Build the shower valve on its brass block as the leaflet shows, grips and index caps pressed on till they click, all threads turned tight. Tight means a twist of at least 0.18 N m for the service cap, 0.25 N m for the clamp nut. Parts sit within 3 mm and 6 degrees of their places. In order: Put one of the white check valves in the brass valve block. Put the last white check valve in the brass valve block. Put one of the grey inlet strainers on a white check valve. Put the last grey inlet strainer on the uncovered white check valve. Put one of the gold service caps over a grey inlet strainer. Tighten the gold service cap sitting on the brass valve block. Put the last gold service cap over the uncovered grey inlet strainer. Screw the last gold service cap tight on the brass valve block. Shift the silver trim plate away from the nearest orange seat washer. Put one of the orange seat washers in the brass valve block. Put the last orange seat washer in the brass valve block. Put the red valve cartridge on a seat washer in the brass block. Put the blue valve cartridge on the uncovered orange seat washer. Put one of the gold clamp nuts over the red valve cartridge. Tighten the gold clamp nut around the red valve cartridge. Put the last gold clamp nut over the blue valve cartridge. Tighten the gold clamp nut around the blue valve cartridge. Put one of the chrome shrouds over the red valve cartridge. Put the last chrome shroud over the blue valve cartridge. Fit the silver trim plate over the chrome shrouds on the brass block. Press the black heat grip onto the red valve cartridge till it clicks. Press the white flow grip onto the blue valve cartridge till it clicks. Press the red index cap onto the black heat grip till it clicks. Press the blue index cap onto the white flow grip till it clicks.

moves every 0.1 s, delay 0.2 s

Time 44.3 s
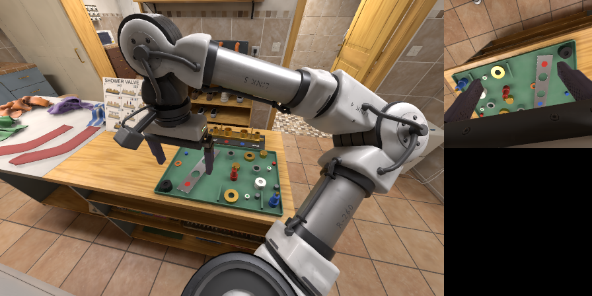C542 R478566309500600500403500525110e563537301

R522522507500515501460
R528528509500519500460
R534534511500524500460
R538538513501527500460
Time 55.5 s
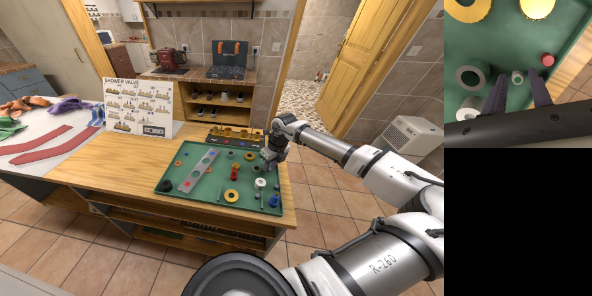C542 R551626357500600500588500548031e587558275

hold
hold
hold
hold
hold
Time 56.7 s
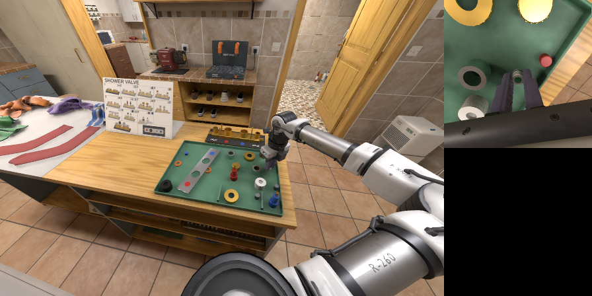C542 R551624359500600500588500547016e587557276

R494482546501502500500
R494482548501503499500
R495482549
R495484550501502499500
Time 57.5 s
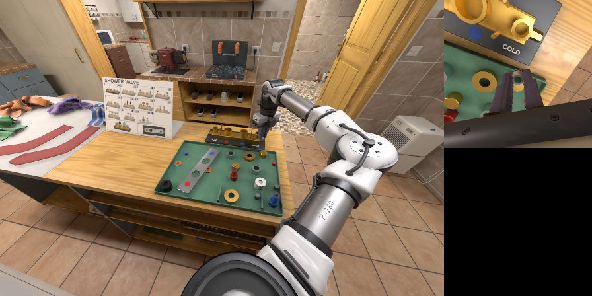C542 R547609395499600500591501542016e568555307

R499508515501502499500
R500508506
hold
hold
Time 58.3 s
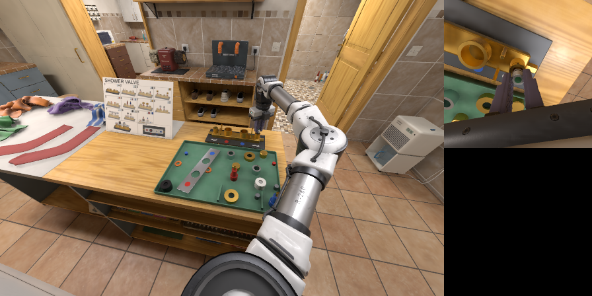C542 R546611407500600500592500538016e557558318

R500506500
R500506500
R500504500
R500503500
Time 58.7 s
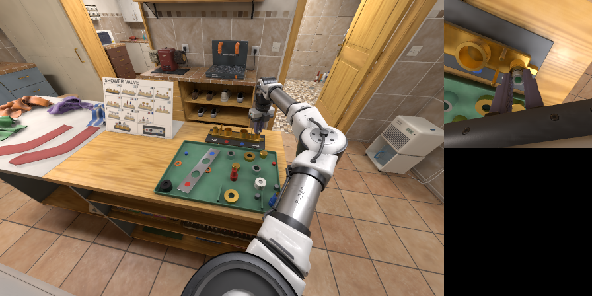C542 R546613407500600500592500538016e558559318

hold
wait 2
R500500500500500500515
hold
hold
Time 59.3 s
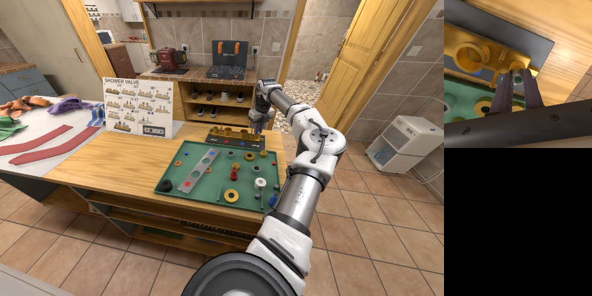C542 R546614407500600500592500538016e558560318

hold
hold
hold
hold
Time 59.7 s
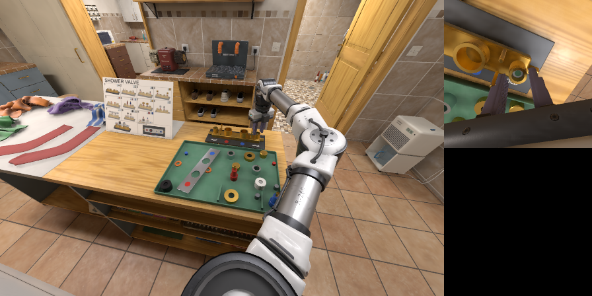C542 R546614407500600500592500538031e558560318

hold
R500488499500495500500
R500477496500489500500
R501472483500485500500
R503476467499483500500
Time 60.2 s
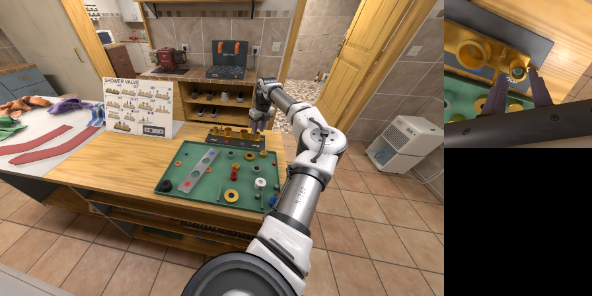C542 R546611407500600500590500543031e558559317

R506487450499483500500
R506499438500482501500
R506508432499482501500
R506513431499482500500
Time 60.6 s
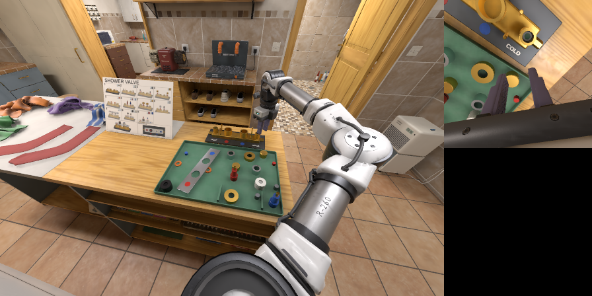C542 R547603391501600500577499563031e567553307

R505516431499482500500
R506517432499482501500
R506517436498482501500
R505516441498482501500
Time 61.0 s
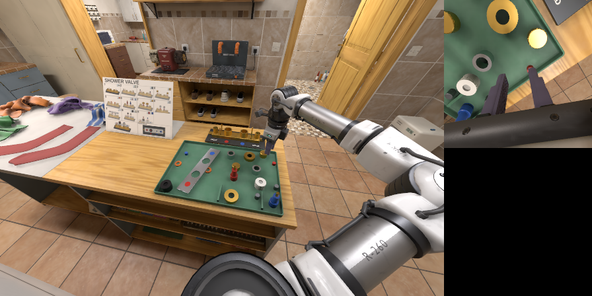C542 R550608362501600501558499582031e583552282

R503515450499482500500
R503514461499483500500
R502512474499484500500
R501510484499487501500
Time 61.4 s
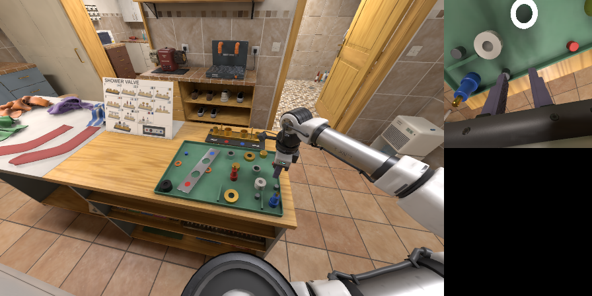C542 R551614340501600501535499594031e590556260

R501506492499493501500
hold
R500501500500499500500
hold
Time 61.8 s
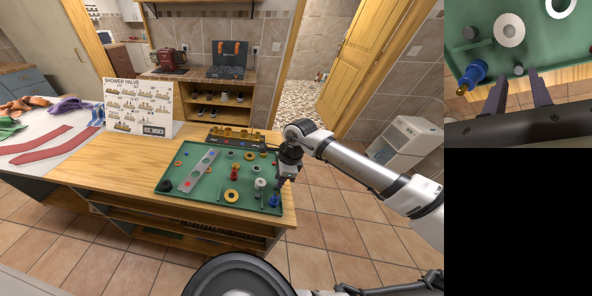C542 R552618334500600500520500598031e592559252

R500500500
R500501500
R500509501
R500517501
R500518501
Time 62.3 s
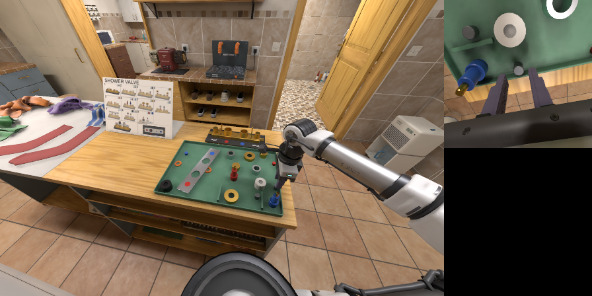C542 R552618334500600500519500598031e592560252

R500514500
R499508500
hold
hold
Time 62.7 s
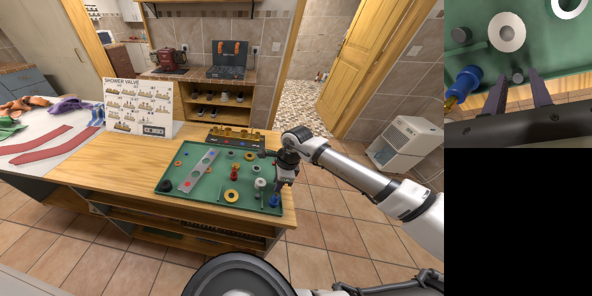C542 R552624334500600500520500598031e592563253

hold
R500500500500500500469
hold
hold
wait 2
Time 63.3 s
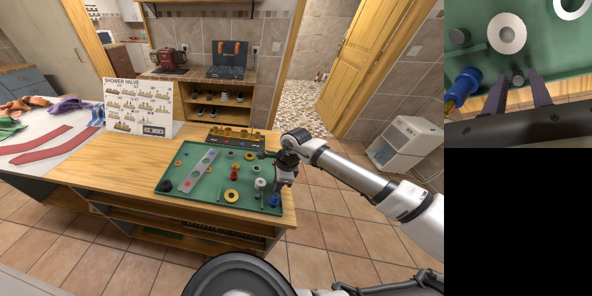C542 R552625334500600500520500598029e592563253

hold
R499494501500502500500
R498485504500506500500
R492480512500509500500
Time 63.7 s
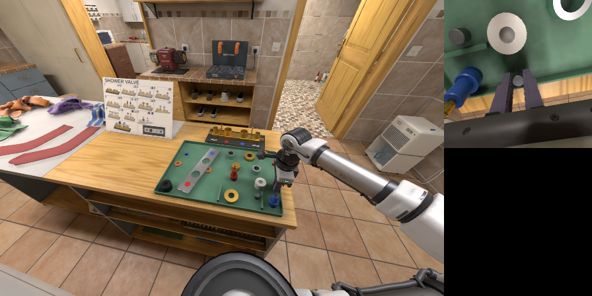C542 R552625334500600500520500598016e592563253

R483479523500511500500
R475481534500513500500
R469484543500513500500
R465486549500513500500
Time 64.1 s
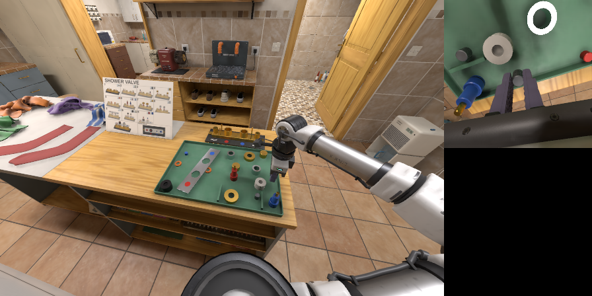C542 R547617341500600500533500594016e591558259

R464488551501512500500
R464489550501512500500
R464489550501513500500
R463490551501513500500
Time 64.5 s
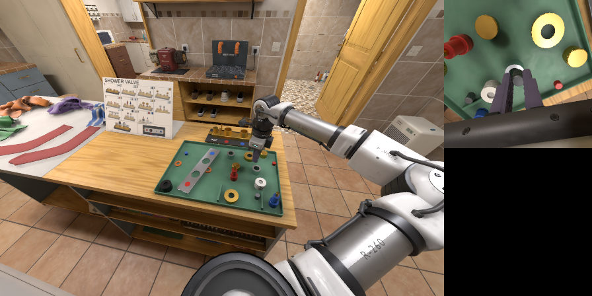C542 R533611361500600499550501586016e583553283

R463490551501513500500
R464490551501512500500
R465490550501512500500
R464492551502513500500
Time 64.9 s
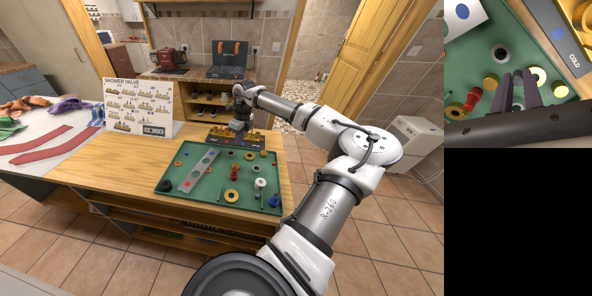C542 R517607383500600499566501575016e568551305

R464493551502513500500
R465496549501513500500
R468499546501512500500
R474506539501512499500
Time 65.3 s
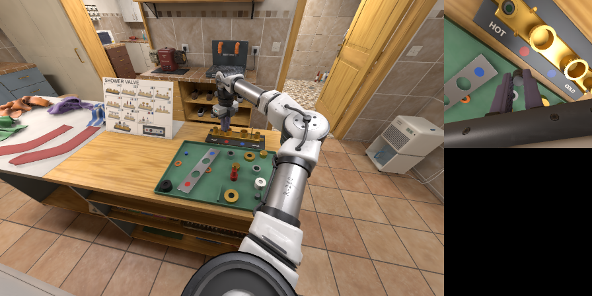C542 R502603404499600499579501562016e547552322

R481512530501513499500
R488515519501512500500
R496514510501510500500
R500510504501507500500
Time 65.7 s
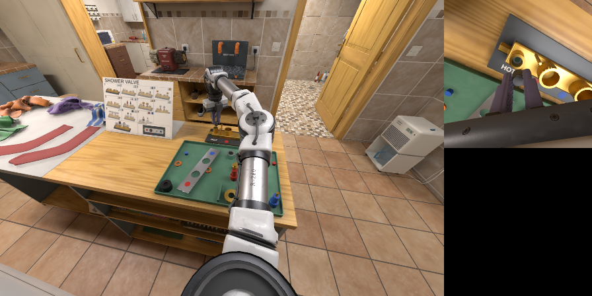C542 R491606419500600499589501546016e523557334

R501505501500504500500
hold
hold
hold
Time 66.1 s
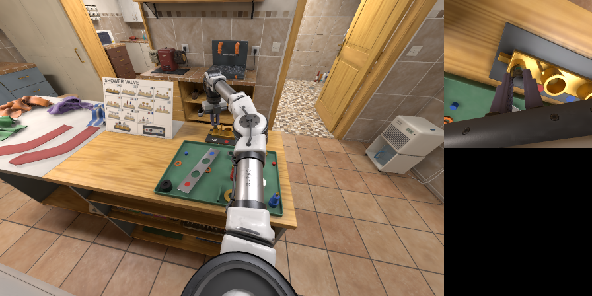C542 R490610420500600500592500538016e519560335

R500502500
R500503500
R501505500
R501506500
R500506500
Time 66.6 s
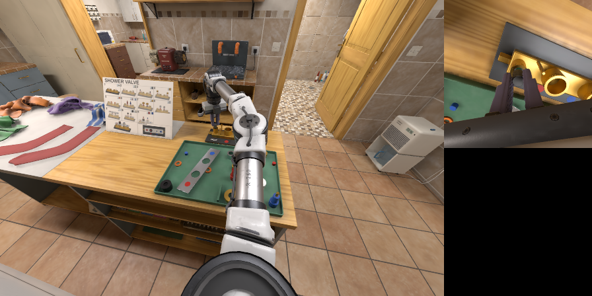C542 R490610420500600500592500538016e519560335

R500505500
R500505500
R500505500
hold
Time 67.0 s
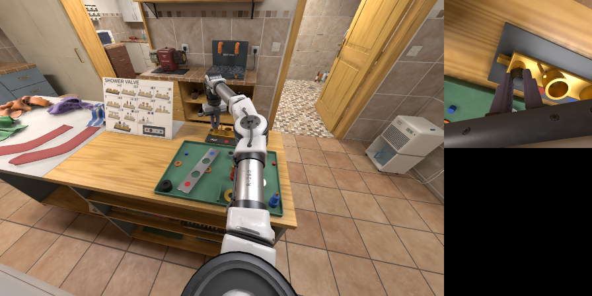C542 R491613420500600500592500538016e520561335

hold
hold
R500500500500500500516
hold
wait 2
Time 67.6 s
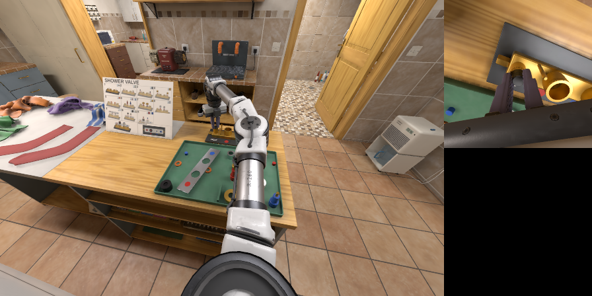C542 R491614420500600500592500538016e520562335

hold
hold
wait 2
R500490499
R502480496
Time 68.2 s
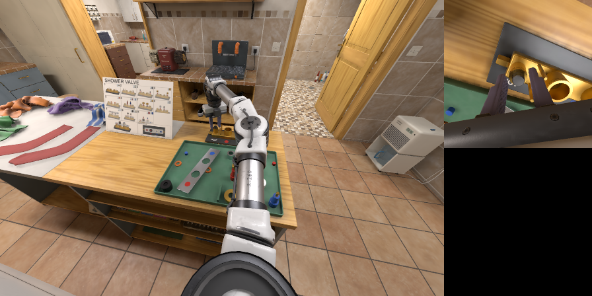C542 R491614420500600500592500538032e520562335

R507476484
R513479470
R520486457
R523492447
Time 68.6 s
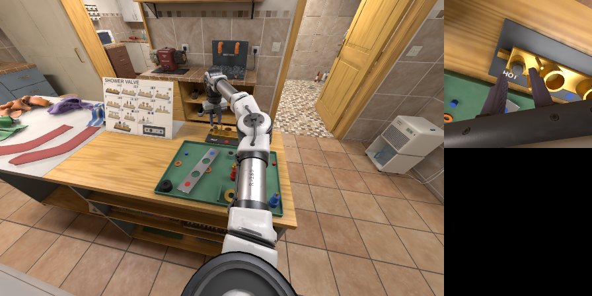C542 R492608417500600500592500538032e524558333

R525498442
R525501442
R525504442e550496460
R525505442e547506461
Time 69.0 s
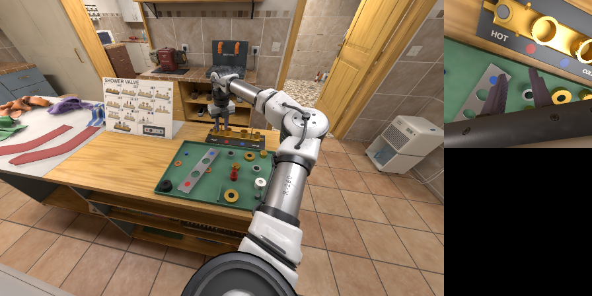C542 R501603397500600501592499538032e549550320

R525504442e543507459
R526504442e539503455
R525504442
R525505442
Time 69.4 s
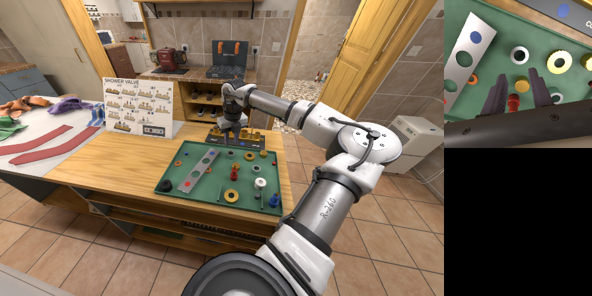C542 R511605373500600501592499538032e569550303

R525506442
R525508443
R524510446
R521513451
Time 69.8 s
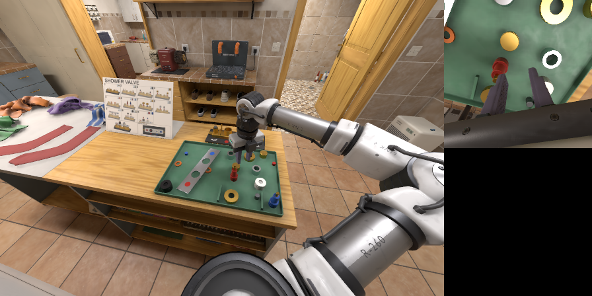C542 R522607348500600501592499538032e582550281

R517517462
R512520473
R507518484
R503514493
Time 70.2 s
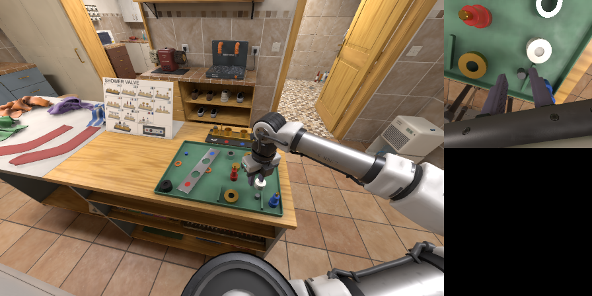C542 R530612328500600501592499538032e589553260

R501508498499500500500
hold
hold
hold
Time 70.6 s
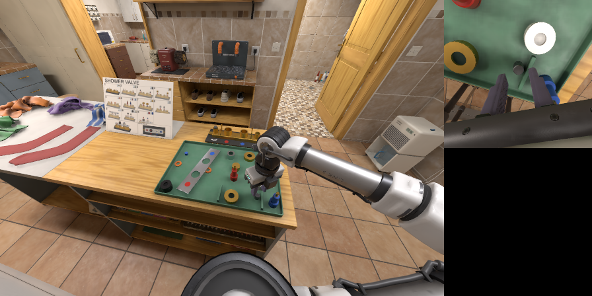C542 R532618324500600500592500538032e591556255

R500509500
R501518500
R501519500
R500514500
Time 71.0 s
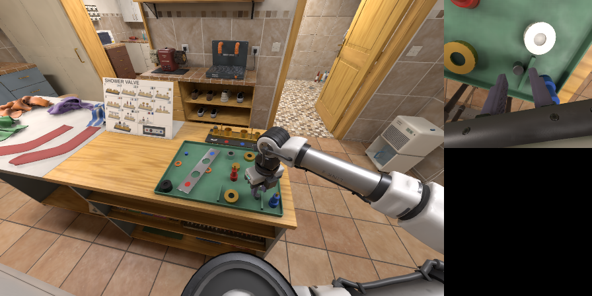C542 R532619324500600500592500538032e591557256

hold
R500502500
hold
hold
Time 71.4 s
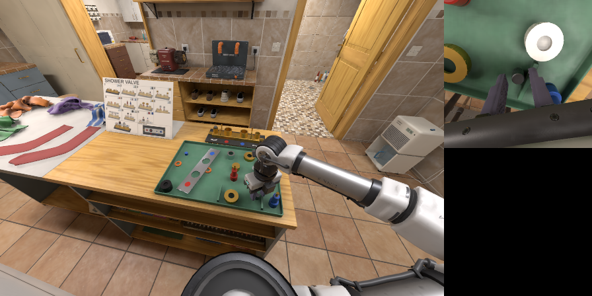C542 R532625324500600500592500538032e591559256

R500500500500500500468
hold
hold
hold
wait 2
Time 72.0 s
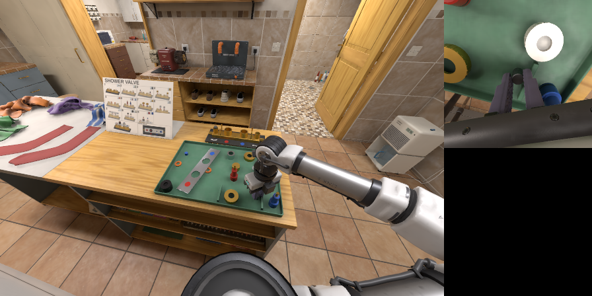C542 R532625324500600500592500538017e591559256

R500494500
R500484502
R502476511
R504473525
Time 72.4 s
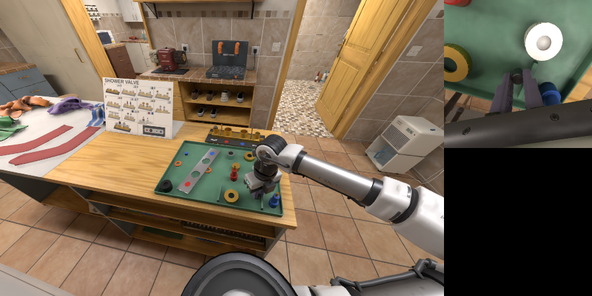C542 R532624324500600500592500538016e591559256

R506476541
R508480554
R510485562e488499546
R511488565
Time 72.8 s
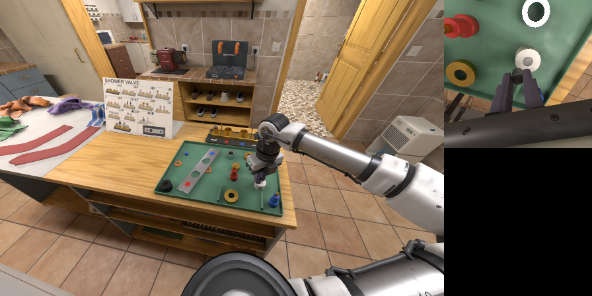C542 R534613337500600499592500538016e589555263

R511491566
R511491566
R511493566
R511494566
